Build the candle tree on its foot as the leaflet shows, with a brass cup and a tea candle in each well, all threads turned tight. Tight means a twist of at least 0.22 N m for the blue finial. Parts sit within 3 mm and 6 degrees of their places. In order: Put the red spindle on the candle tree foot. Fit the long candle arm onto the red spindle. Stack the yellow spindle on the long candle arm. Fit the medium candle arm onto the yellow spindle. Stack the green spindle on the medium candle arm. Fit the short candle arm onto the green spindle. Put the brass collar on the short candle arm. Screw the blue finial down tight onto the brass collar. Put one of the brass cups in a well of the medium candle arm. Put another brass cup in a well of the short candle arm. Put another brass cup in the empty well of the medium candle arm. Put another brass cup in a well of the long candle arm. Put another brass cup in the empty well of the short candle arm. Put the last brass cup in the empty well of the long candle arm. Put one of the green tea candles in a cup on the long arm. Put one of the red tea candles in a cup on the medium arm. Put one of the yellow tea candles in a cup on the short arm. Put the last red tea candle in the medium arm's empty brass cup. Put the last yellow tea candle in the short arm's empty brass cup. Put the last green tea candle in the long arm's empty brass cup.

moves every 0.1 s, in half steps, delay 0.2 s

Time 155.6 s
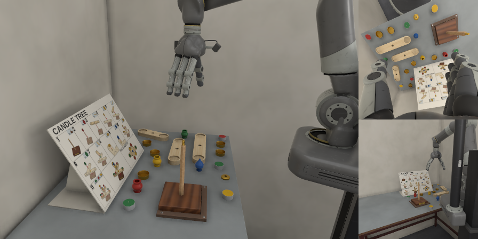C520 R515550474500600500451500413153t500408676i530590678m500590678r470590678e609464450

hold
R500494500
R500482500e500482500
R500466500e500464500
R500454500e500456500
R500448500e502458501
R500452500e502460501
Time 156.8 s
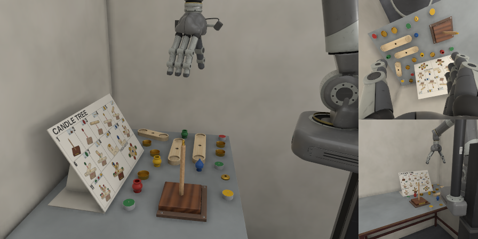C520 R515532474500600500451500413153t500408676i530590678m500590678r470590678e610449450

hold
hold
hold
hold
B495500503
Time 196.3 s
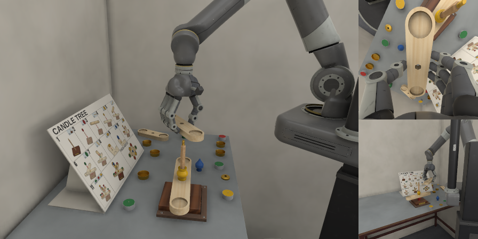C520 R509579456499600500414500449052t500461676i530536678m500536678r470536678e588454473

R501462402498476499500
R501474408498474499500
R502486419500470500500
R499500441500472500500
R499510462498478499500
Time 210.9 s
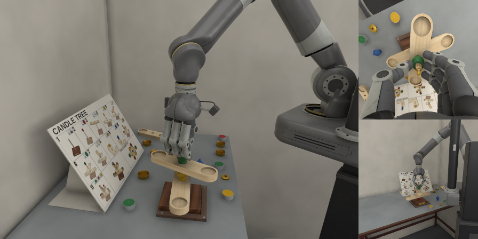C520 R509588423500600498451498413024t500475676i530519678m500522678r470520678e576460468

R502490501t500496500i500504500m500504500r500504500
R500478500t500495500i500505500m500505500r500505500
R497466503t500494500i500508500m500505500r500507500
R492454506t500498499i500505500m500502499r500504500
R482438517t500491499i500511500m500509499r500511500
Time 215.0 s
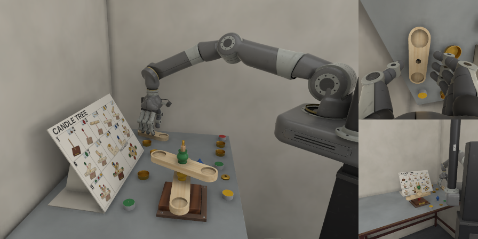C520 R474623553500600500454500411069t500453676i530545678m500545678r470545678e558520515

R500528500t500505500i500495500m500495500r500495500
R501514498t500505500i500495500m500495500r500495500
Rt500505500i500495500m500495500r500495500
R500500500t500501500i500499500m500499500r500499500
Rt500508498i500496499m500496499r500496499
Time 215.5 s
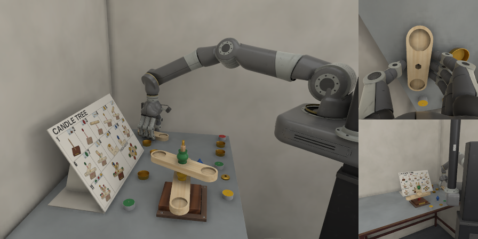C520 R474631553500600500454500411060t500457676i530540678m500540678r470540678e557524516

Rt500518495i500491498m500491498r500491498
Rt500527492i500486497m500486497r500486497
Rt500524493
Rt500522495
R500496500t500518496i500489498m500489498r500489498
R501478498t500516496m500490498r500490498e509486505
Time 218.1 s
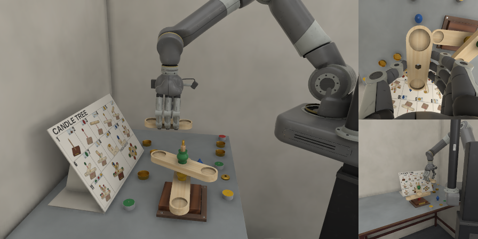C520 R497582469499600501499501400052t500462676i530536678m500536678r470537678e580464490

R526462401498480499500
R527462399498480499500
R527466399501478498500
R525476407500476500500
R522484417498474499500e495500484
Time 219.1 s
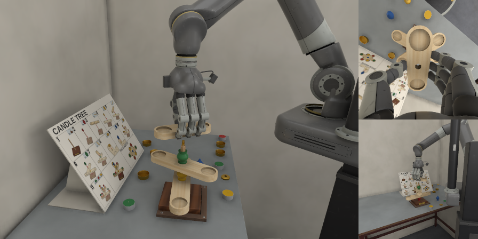C520 R509570423500600500539500408052t500462676i530536678m500536678r470537678e582457474

R502504501500500500500
hold
hold
hold
hold
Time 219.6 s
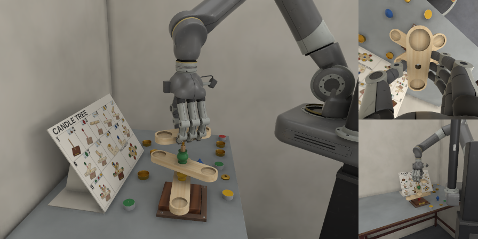C520 R509573423500600500540500408052t500462676i530536678m500536678r470537678e581458474

hold
R498512499
R498526499499500497500
R500530500
R499526502
R502522501
R500520500499498502500
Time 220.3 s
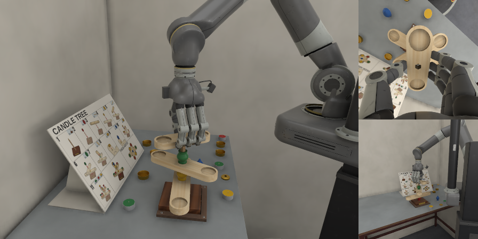C520 R509577423501600499540499408052t500462676i530536678m500536678r470537678e578460475

R500514500500496500500
R500508500500494500500
R500506500500494500500
R500506500500494500500
R500506500500494500500
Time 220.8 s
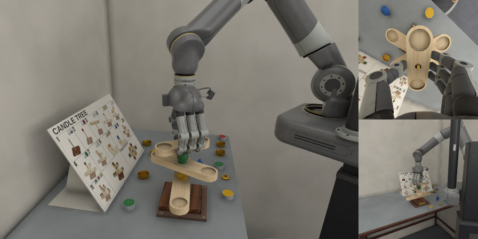C520 R509582423501600499543499410052t500462676i530536678m500536678r470537678e575462475

R500506500499494502500
hold
R500500500500498500500
hold
hold
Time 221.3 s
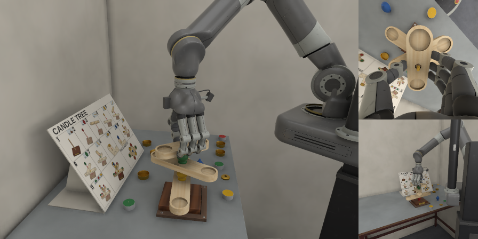C520 R509584423501600499547499412052t500462676i530536678m500536678r470537678e574463476

Rt500506500i500499500m500498500r500500501
Rt500492505i500516504m500512504r500515503
Rt500469506i500553499m500527504r500553499
Rt500452501i500571489m500546501r500571488
Rt500457497i500563480m500542496r500563481
Rt500472495i500540479r500534484
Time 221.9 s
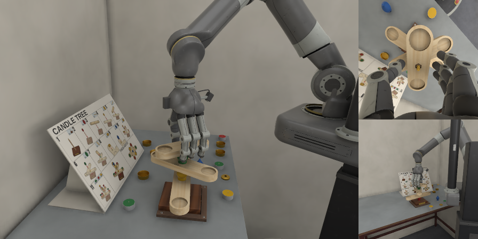C520 R509584423501600499548499412085t500446681i530569682m500554682r470569682e574463476

Ri500519486m500512497r500518487
Rt500493497i500510492r500511491
Rt500494498
R505498504t500505498m500490500
R512494508t500510499m500488500
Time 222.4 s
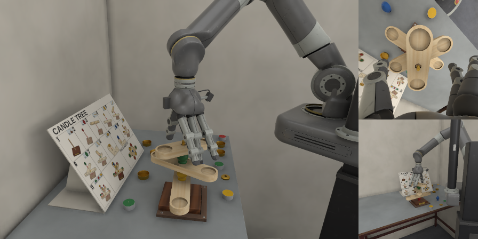C520 R509584423501600499548499412153t500410677i530624658m500591678r470622659e574463476

R524486512500498500500m500489499
R533482516502496501500t500509499m500490499
R542480521500494500500t500508500m500489500
R548478527500492500500t500508500m500488500
R553484533500490500500t500507500m500488500
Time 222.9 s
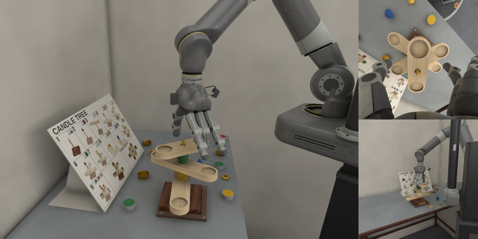C520 R515581426500600500550500413130t500421676i530625657m500574678r470624657e580459476

R556496534501486498500t500507500m500488500
R552510535501482498500t500507499m500488500
R545522537500480500500t500508499m500488500
R539530535500478500500t500508499m500488499
R535532530501478498500t500509500m500488494
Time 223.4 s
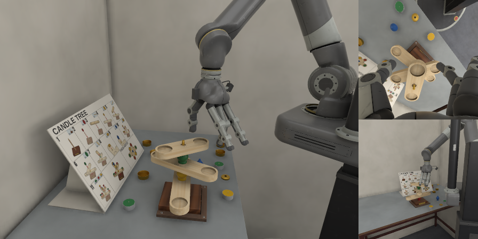C520 R529580435500600500561500421101t500432676i530625657m500556678r470624657e595452478

R530538526501482498500t500510500m500488488
R527544527500486500500t500510500m500487484
R527550529500490500500t500510500m500496493
R524552530500492500500t500509499m500497494
R525554529500494500500t500512491m500498497
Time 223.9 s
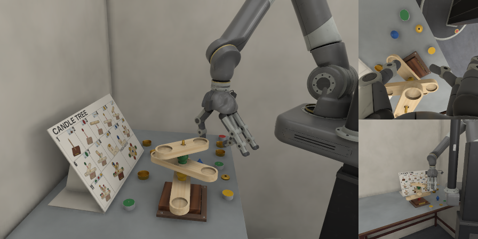C520 R538591444500600500574500433068t500444676i530625657m500535664r470624657e597452482

R525556529500496500500t500512487m500498497
R525556527501496503500t500512484
R523556526501496503500t500511494i500499501m500493497r500498502
R525556522500496500500t500498501i500500499m500500499r500501500
R524558524500496500500t500499498m500501500e465526512
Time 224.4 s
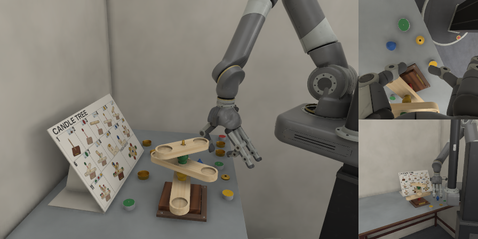C520 R545607451500600500577500437048t500462662i530625657m500533660r470624657e591457486

R524558524t500499496i500501499
R521554519502498501500t500504499i500502498m500493498r500498501
R518548516502496501500t500509500i500499501m500483493r500495504
R515542513t500500499i500504496m500502500r500501499
R510532509m500508503
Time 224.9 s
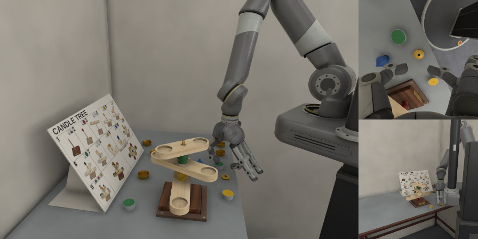C520 R551623457500600500579500439041t500465659i530621661m500529659r470622660e581463488

R503522503i500505496r500509492
R500514500i500503497r500505496
Ri500504496r500504496
Ri500502498r500501499
hold
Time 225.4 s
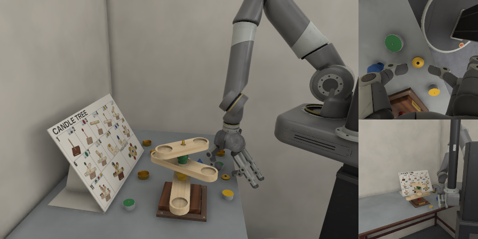C520 R553630459500600500580500440046t500464658i530623659m500533660r470624658e573468487

hold
hold
R502516501
R502530501
R500528500
R500518500
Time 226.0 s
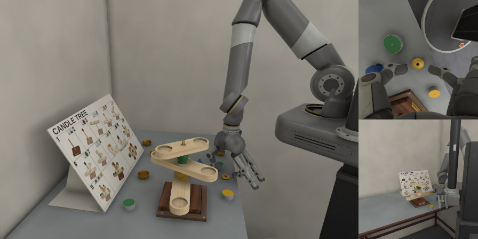C520 R553632459500600500580500440046t500464658i530625657m500533660r470625657e572469486

R500508500
R500502500
hold
Rt500507500m500492500
Rt500511500m500488500
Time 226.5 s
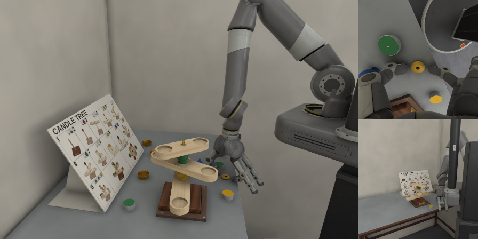C520 R553636459500600500580500440046t500464658i530625657m500533660r470625657e568473486

Rm500488500
Rt500502500i500499501m500499499r500499501
Rt500502499i500494505m500498498r500496503
Ri500493506m500497497r500493506
Rt500503498i500493506m500496498r500493506
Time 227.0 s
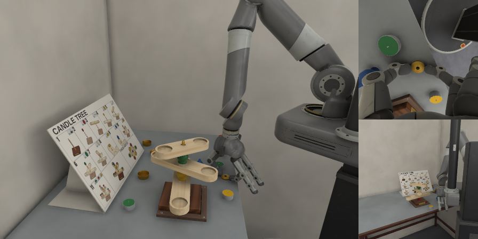C520 R553636459500600500580500440029t500472658i530624657m500525660r470624657e568472486

Rt500503499i500492506m500497499r500492506
Ri500492506m500497500r500492506
Ri500492506r500493505
Ri500492505r500493505
R500496500i500495503m500496499r500495503
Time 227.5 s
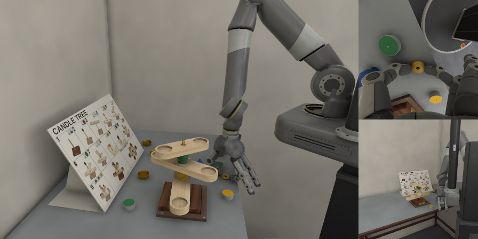C520 R553635459500600500580500440027t500473657i530613667m500523659r470613666e568472486

R500486500t500503499
R500474500i500497501
R500462500t500504499i500496502m500496499r500497502
R490444497i500494503r500494503
R477426493i500493504m500495498r500494503
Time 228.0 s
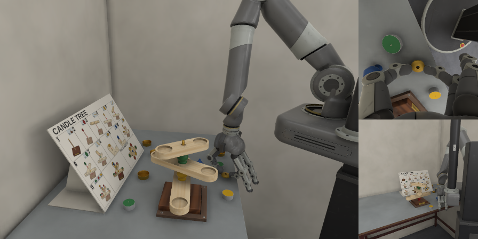C520 R553631459500600500580500440025t500474657i530605671m500522659r470607670e571470485

R464416487t500504499i500493503r500495503
R455412482m500494498r500494503
R448414478i500497501
R444414477
R442414478
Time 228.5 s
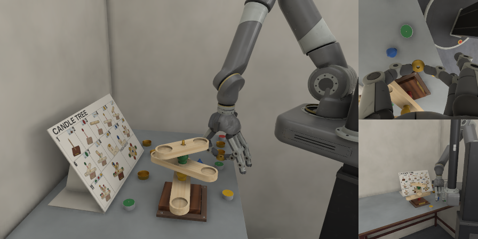C520 R544609456500600501580501440025t500475658i530596675m500523660r470598675e588459487

R442414478
R444420477498502499500
R447424475
R447430467500504500500
R444436449
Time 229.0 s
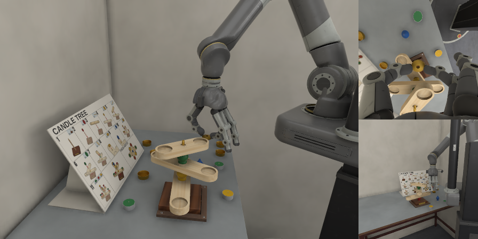C520 R529586449500600500579500439025t500475658i530595676m500522660r470596676e596454485

R443448434500502500500
R445464422500502500500
R451484422500504500500
R460500427
R472514447
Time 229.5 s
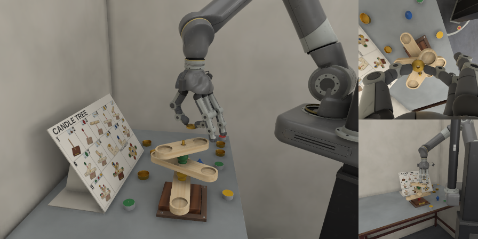C520 R514572432500600500578500437025t500475658i530595676m500522660r470596676e589455480

R487524475
R496522492
R500510500
hold
hold
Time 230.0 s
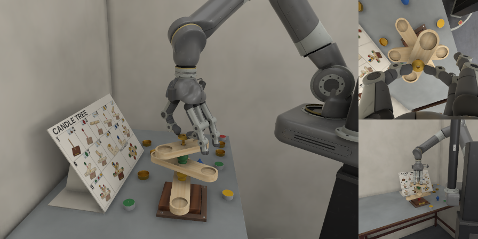C520 R509577423501600500577500436025t500475658i530595676m500522660r470596676e578461476

hold
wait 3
R500500500503500499500
R498502499503500497500
R499502497504500495500
R500502500504500495500
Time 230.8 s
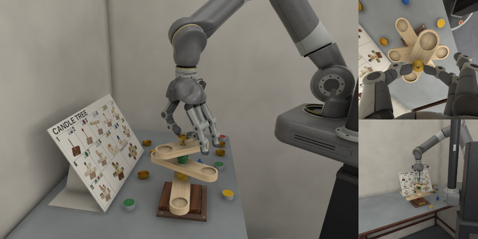C520 R509577423500600501577500436025t500475658i530595676m500522660r470596676e578461476

R498502499505500497500
R498502499505500497500
R499504497503500497500
R500510500
R500512500
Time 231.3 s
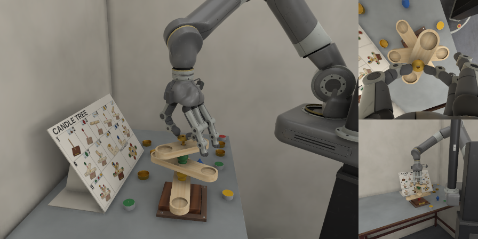C520 R508577423504600505577500436025t500475658i530595676m500522660r470596676e574463474

R500514500
R500518500
R500518500
R500510500
R500504500
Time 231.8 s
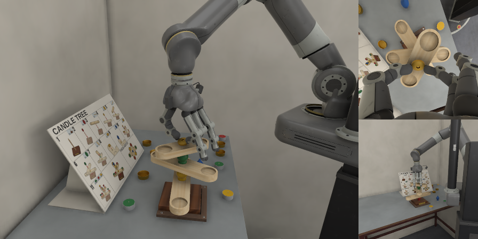C520 R509581423505600505577499436025t500475658i530595676m500523660r470596676e572464474

hold
R500500500
R500500500501500498500t500503499m500495498r500499500
Rt500501499m500498499
Rt500499500m500501500r500501500
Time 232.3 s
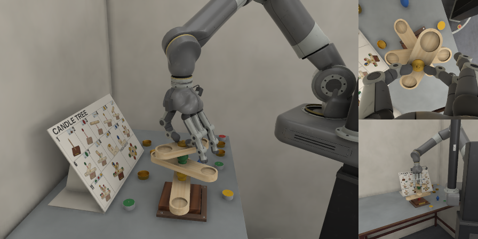C520 R508582423505600505577499436025t500475658i530595676m500522660r470596676e571465474

Rt500498500m500502500r500501500
R500498500t500496500m500504500
R500490500t500493500i500511495m500507500r500510494
R502480501i500520489m500506500r500517490e509494505
R506474508i500520488r500520488e516490509
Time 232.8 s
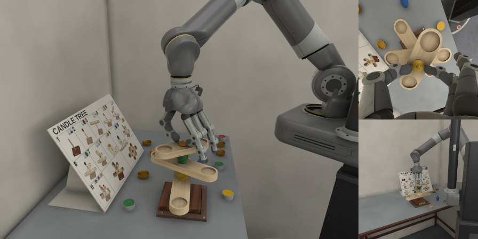C520 R508582423506600505577499436028t500473658i530595676m500524660r470596676e571465474

R511474518499500502500i500516489m500502500r500516489
R526478537i500511491r500512491
R541486559497498501500t500497500i500508494m500503500r500507494
R548498574497498503500t500497500m500503500r500505496
R550512581497498503500
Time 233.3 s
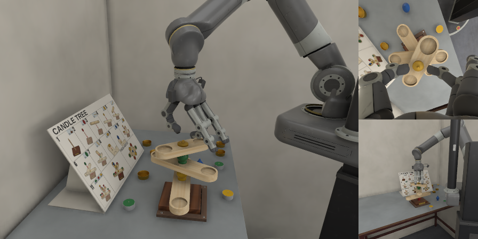C520 R511576427505600505577500437040t500467658i530620661m500530660r470619661e578461476

R547530579497498501500i500501499
R539544577497498501500
R529556574497498501500
R521566567497498501500
R513574560
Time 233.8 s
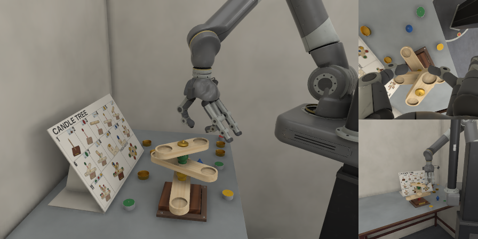C520 R524582448502600502579500438045t500465658i530624657m500533660r470624657e594454483

R508578557500498500500
R507582552499498502500
R504584547
R503580539
R501572530
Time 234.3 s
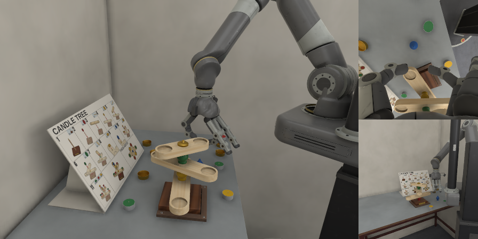C520 R528603465501600500580499440045t500465658i530625657m500533660r470624657e588462494

R500556519
R500536508
R499516502
hold
hold
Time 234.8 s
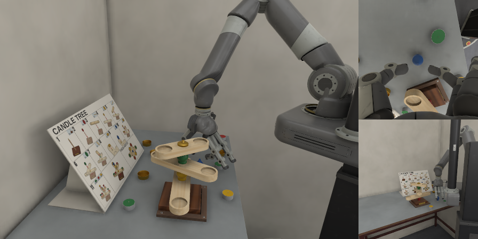C520 R528620472501600500580499440045t500465658i530625657m500533660r470624657e579471500

hold
R500500500
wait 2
R500516500
R500532500
R500542500
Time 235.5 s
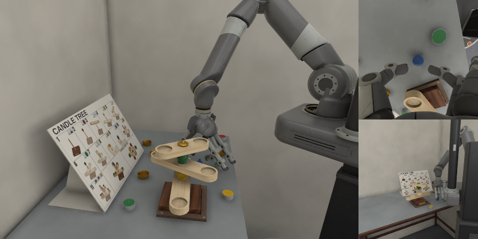C520 R528621472500600500580500440045t500465658i530625657m500533660r470624657e578471499

R500544500t500502500m500496500
R500536500t500510500m500489500
R500524500t500507500
R501512498m500495500
Rt500498500
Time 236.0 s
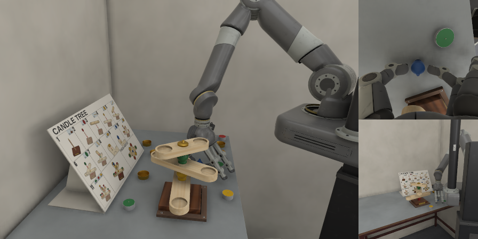C520 R528631472501600500580500440039t500467658i530625657m500529660r470624657e571478500

R502500501t500505498i500497503m500489495r500498501
Rt500512494i500493506m500478488r500495504
Rt500518491i500493506m500472483r500493506
Ri500492506m500474485r500492506
Rt500518492i500492506m500474486r500492506
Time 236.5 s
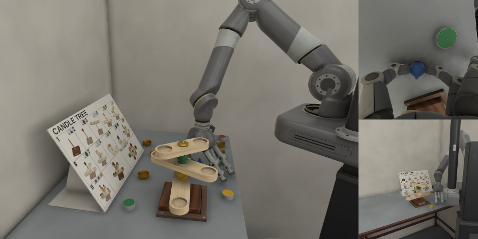C520 R528633472500600500580500440028t500471658i530622659m500522659r470622659e570479499

Ri500492506m500475487r500492506
R500496500t500516493i500492505m500476488r500492505
R500478500t500514494i500492505m500477489r500492505
R498456499500498500500t500513494i500492505m500479489r500492505
R497430491498496499500t500512495i500492505m500480491r500492505
